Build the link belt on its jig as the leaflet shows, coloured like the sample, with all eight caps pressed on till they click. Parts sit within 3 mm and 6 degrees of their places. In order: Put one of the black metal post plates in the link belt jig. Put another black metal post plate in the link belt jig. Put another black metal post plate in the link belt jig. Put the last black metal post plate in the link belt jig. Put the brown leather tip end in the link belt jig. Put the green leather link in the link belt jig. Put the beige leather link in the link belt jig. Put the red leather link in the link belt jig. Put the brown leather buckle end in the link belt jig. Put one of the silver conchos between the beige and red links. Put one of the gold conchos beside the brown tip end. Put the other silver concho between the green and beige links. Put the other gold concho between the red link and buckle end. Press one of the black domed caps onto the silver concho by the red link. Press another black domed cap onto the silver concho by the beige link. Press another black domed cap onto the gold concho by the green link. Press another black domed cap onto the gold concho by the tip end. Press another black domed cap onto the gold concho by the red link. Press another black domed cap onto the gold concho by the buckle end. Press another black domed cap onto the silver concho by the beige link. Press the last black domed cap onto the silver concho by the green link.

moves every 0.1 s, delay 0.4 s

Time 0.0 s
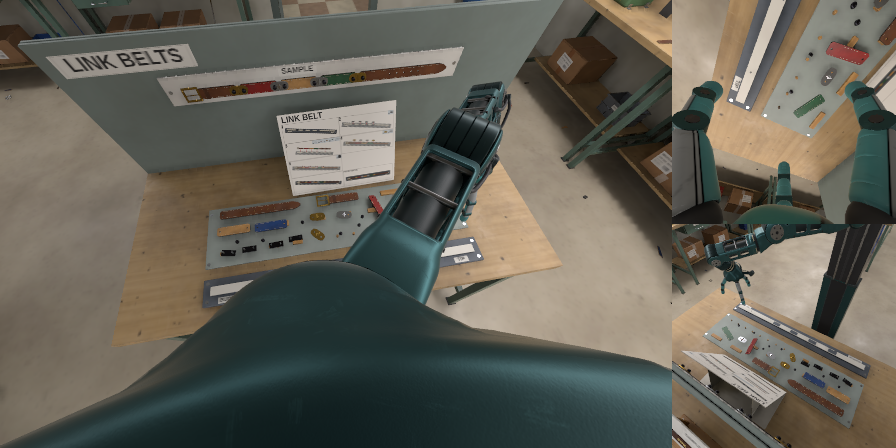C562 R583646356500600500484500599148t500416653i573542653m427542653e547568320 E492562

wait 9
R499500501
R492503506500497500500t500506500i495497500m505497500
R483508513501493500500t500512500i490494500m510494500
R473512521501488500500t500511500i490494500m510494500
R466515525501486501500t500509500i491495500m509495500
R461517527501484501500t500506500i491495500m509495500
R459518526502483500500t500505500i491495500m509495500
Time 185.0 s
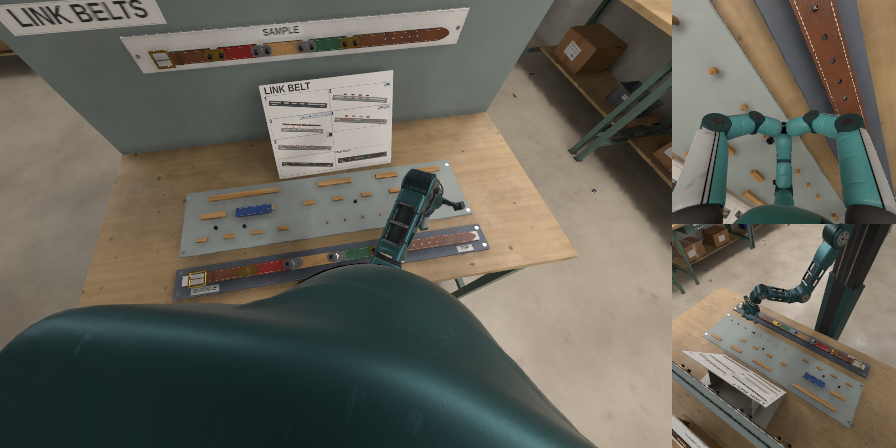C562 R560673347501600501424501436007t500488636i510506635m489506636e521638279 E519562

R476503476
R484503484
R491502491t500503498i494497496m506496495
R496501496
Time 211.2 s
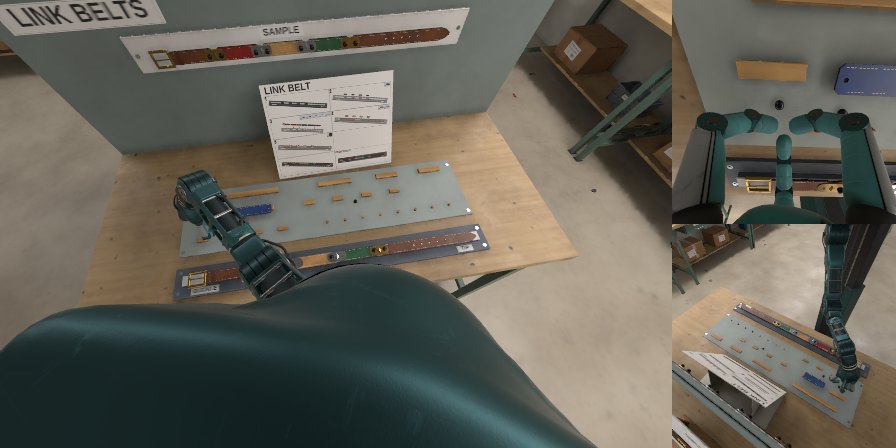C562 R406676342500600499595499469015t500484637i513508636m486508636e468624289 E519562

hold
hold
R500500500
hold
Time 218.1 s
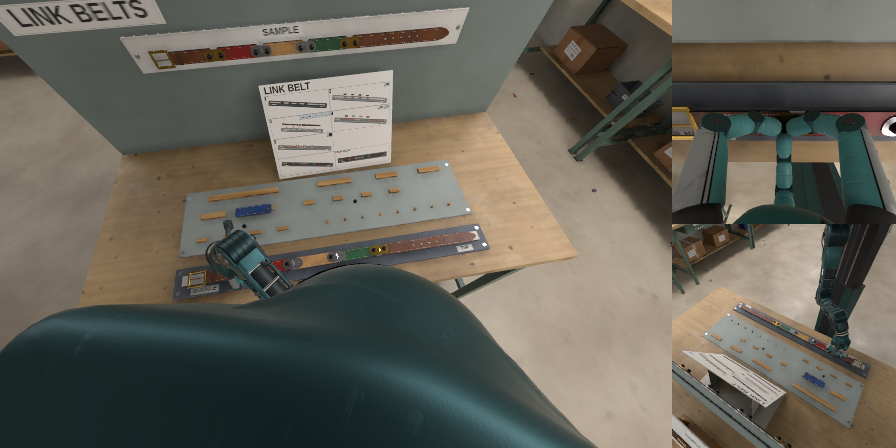C562 R435678306499600500594501466008t500487635i511506635m490506635e496644257 E519562

R499490509i501501501
R496494519
R494497530
R493499538
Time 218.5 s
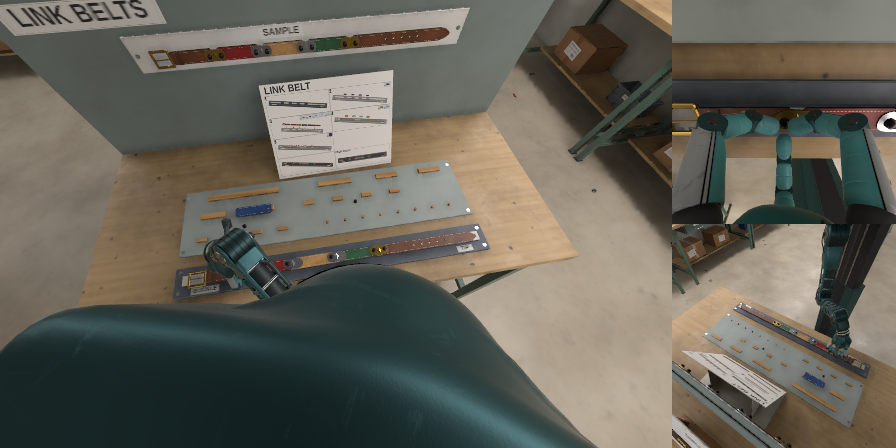C562 R435675306500600500594500466013t500485635i513507635m488507635e496643258 E519562

R492499544
R492500546
R492501546
R492503544
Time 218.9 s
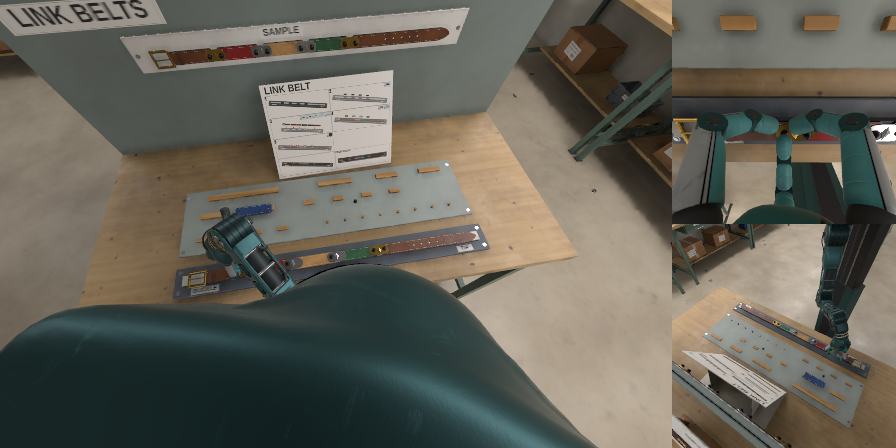C562 R433673315500600500594500466015t500484636i513508636m487508636e492642263 E519562

R494506538
R495509530
R497509519
R498506510
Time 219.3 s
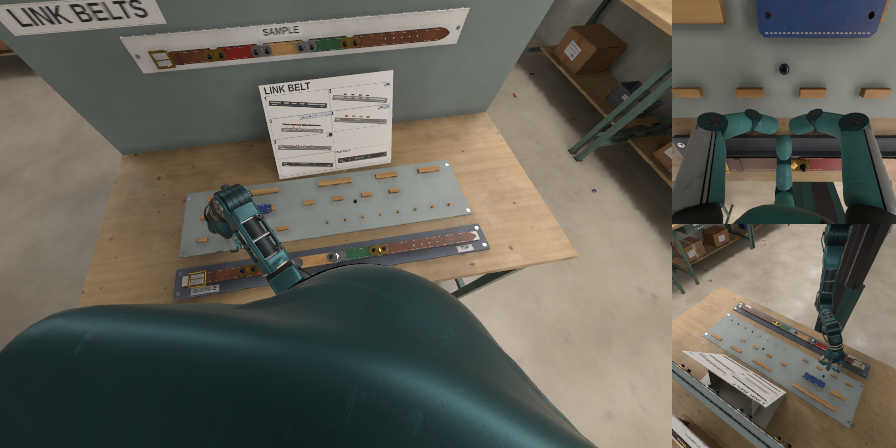C562 R429674333500600499594500466015t500484636i513508636m487508636e485637276 E519562

R499502504
R500501501
hold
hold
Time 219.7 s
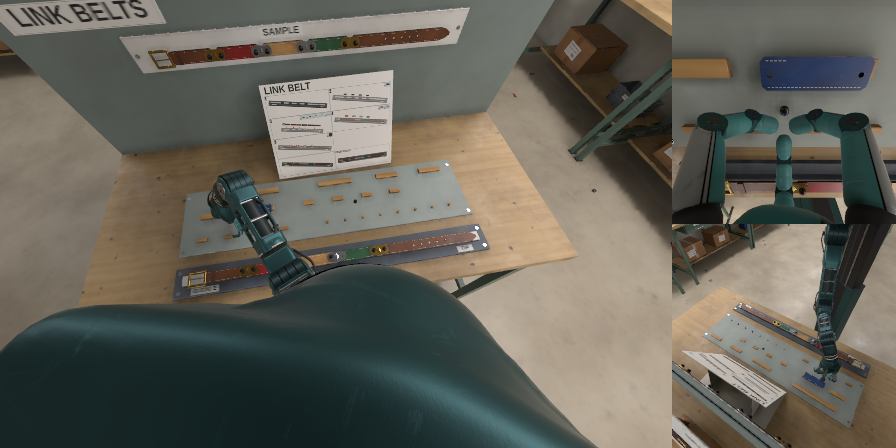C562 R427677344500600499594500466015t500484636i513508636m487508636e481632285 E519562

R500500500
hold
hold
R500506500
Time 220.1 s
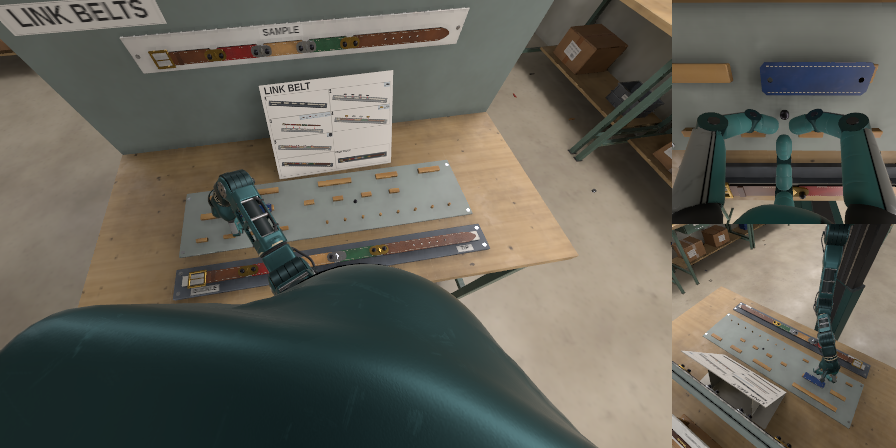C562 R427677345500600500594500466015t500484636i513508636m487508636e481631286 E519562

R501512500
R501515500
R500514500
R500511500t500503499i497498499m502499499
R500507500t500501500i499500500m501500500
R500503500t500503498i497498498m503498498
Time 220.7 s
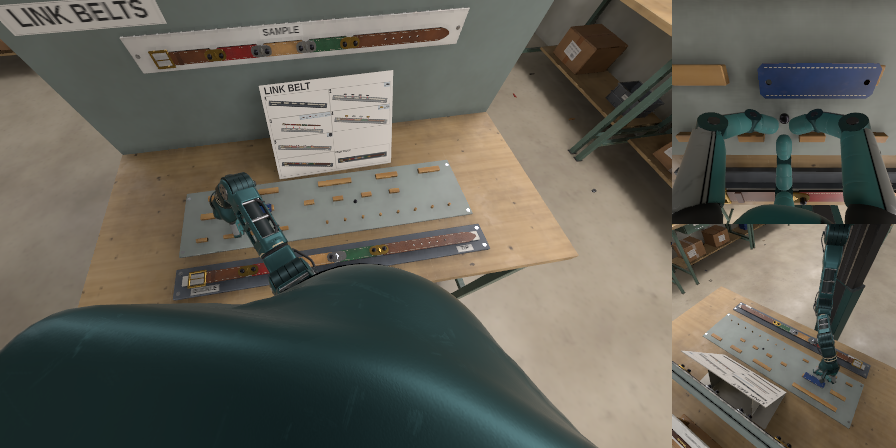C562 R427681345500600500594500466015t500484636i513508636m487508636e481631285 E519562

Rt500500501i501500501m500500501
hold
Rt500504501i497498501m503498501
hold
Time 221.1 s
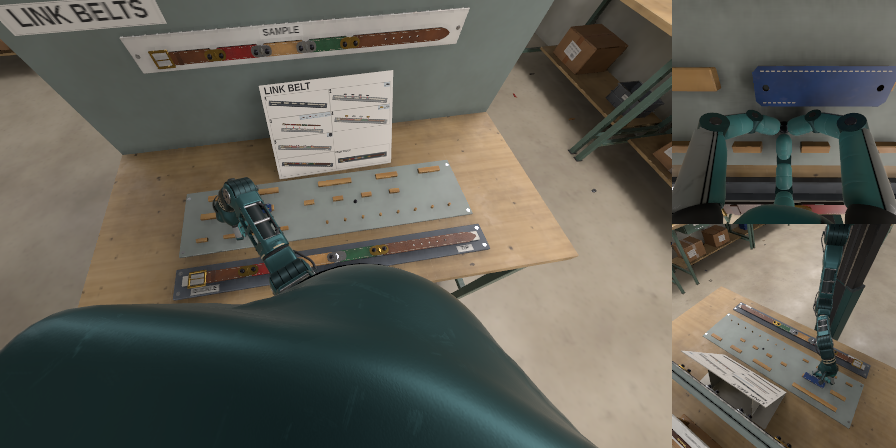C562 R427685345500600500594500466012t500486636i512507636m488507635e481632285 E519562

Rt500503500i496498500m504498500
Rt500501498i498499498m502499498
Rt500503497i496497496m504498496
hold
hold
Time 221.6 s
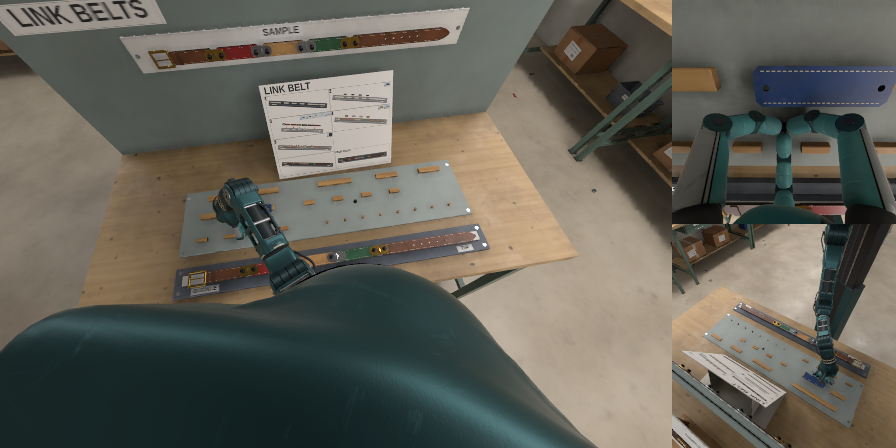C562 R427685345500600500594500466008t500488637i511506637m489506637e481632285 E519562

hold
R500497500
R500493500
R500490500
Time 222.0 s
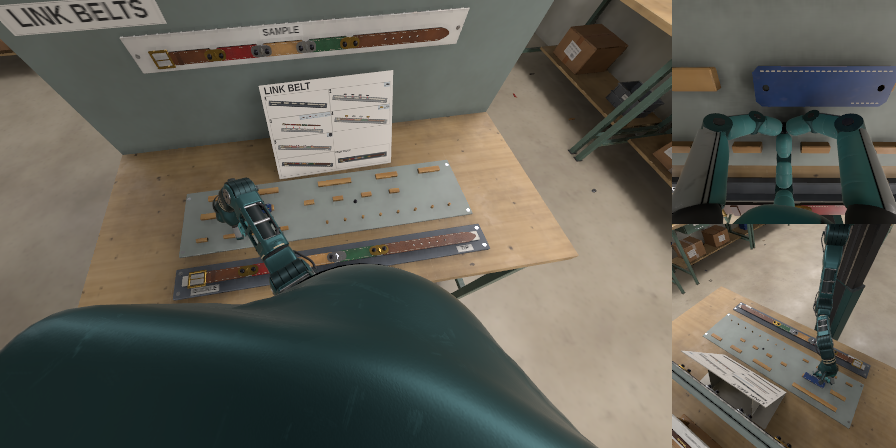C562 R427685345500600500594500466008t500488636i511506636m489506636e481632285 E519562

R501488500
R504482497
R509478494
R521481485
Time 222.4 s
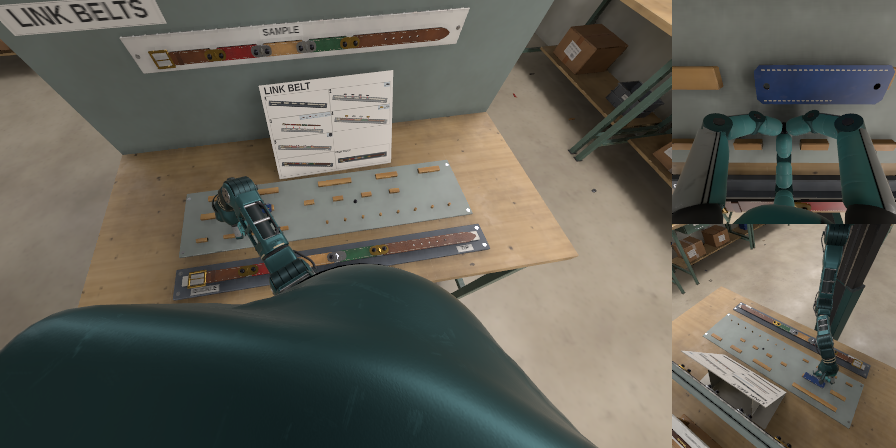C562 R427683345500600500594500466008t500488636i511506636m489506636e481632285 E519562

R533487477
R542494470
R546498468
R547500467
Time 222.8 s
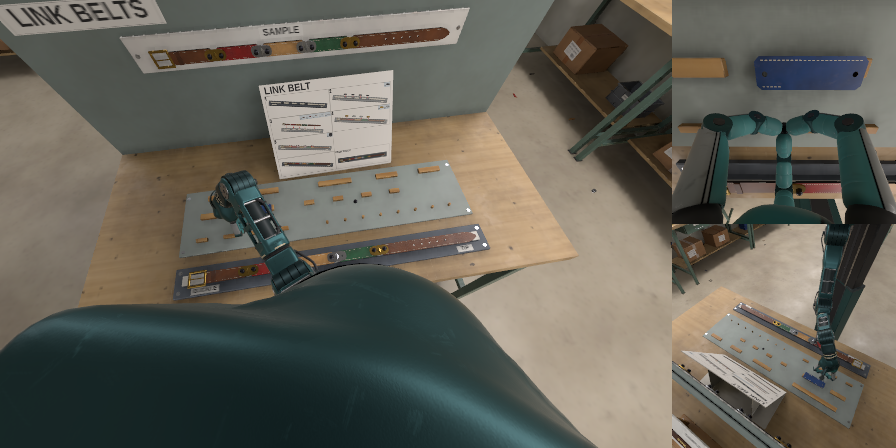C562 R430675343499600500594501466008t500488636i511506636m489506636e482632284 E519562

R547501467
R547501467
R547501467
R541502471
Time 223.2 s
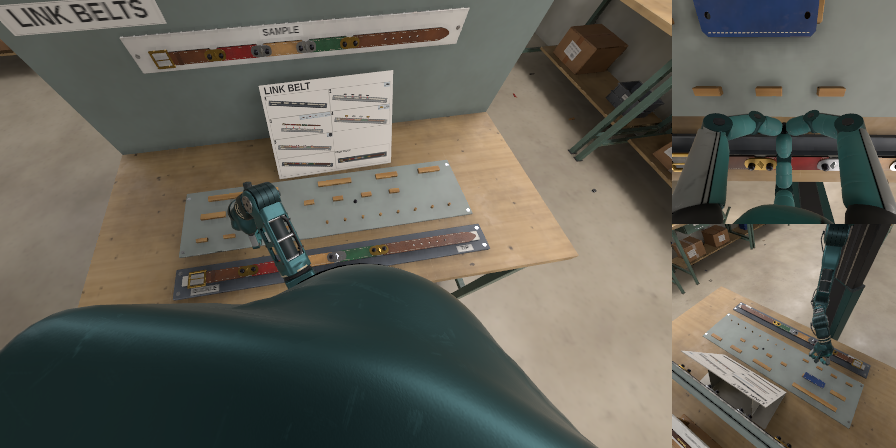C562 R447673332499600501594501466008t500488636i511506636m489506636e492639274 E519562

R533503477
R522504485
R513503491
R505502496
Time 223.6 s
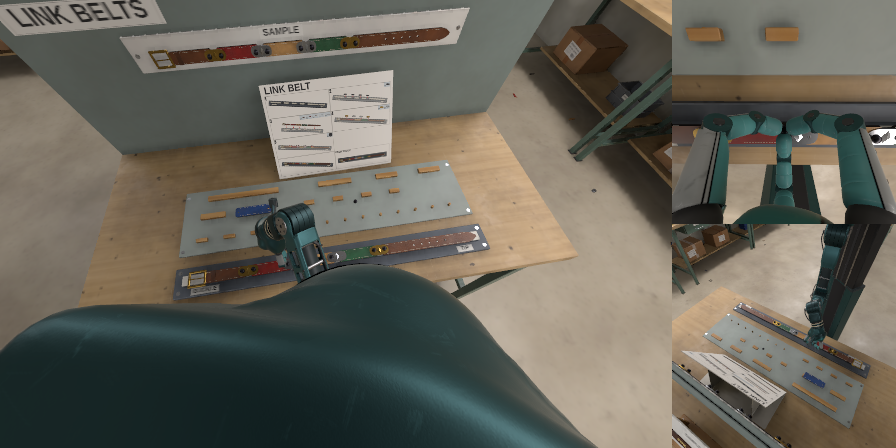C562 R466673319499600500594501466008t500488636i511506636m489506636e503644259 E519562

R502501499
hold
hold
hold
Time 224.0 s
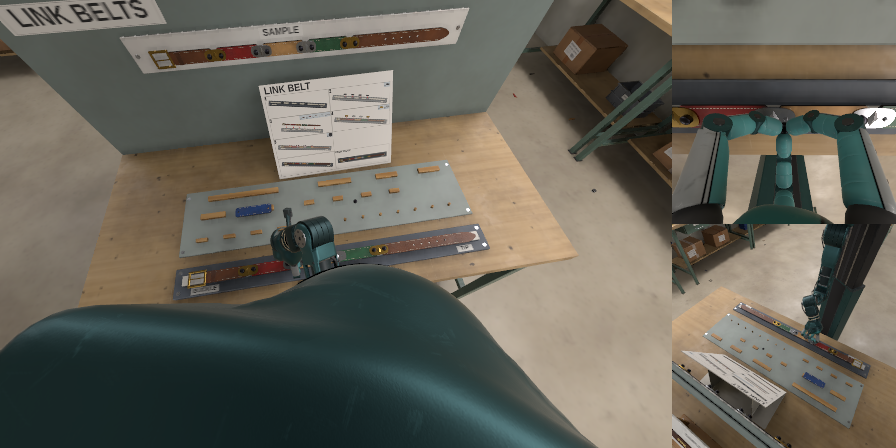C562 R474674313499600500594501466008t500488636i511506636m489506636e506645250 E519562

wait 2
R500504500
R500508500
R500509499
R500507499
R500505500
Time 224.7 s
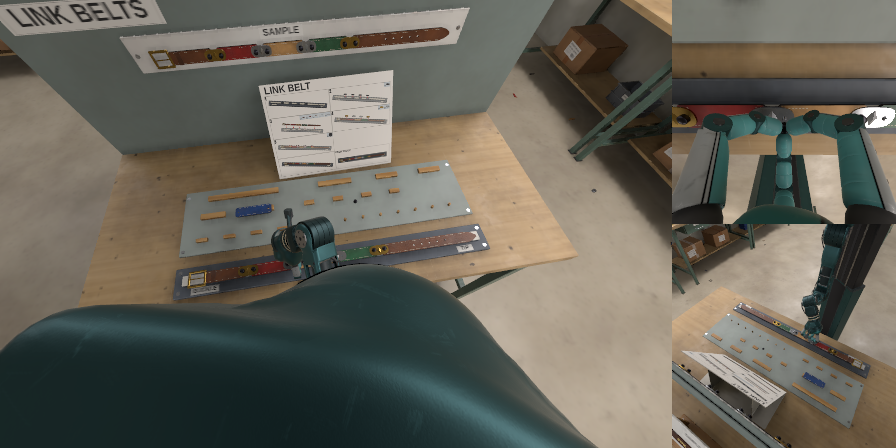C562 R474674313500600500594500466008t500488636i511506636m489506636e507645249 E519562

R500505500
R500505500
R500505499t500502499i494497496m505497497
R500506499
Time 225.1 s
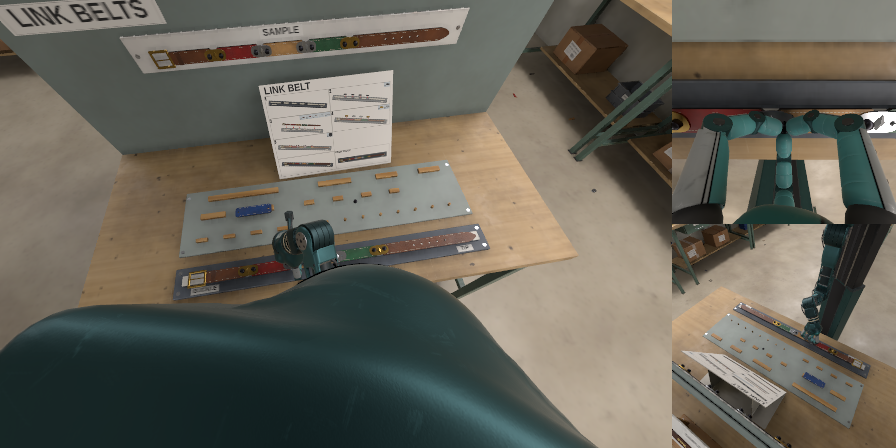C562 R474677313500600500594500466008t500488636i511506636m489506636e507645248 E519562

R500507500t500503499i493497495m506497496
Rt500504499i492496494m507496496
R500506499
Rt500505498i491495493m508496495
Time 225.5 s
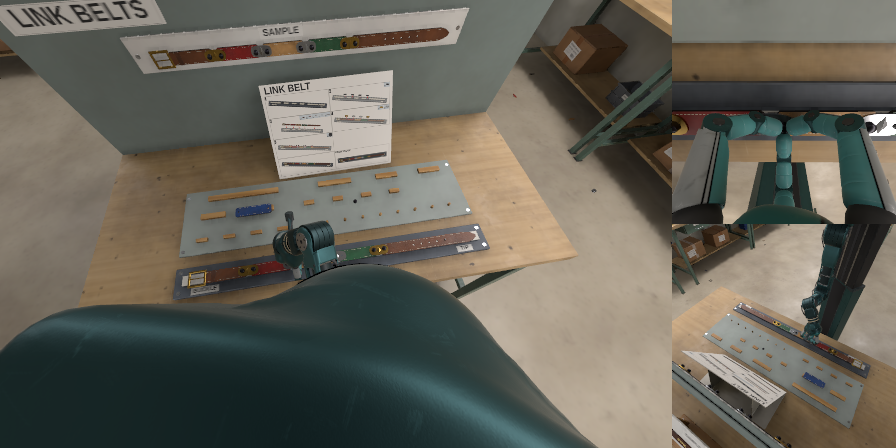C562 R474678313499600501594501466007t500488636i511506636m489506635e507645248 E519562

hold
Rt500504499i492496495m507496496
R500504499t500501500i497499499m503499499
R500502499t500499500i501500500m499500500
R500500499t500498500i501501500m499501500
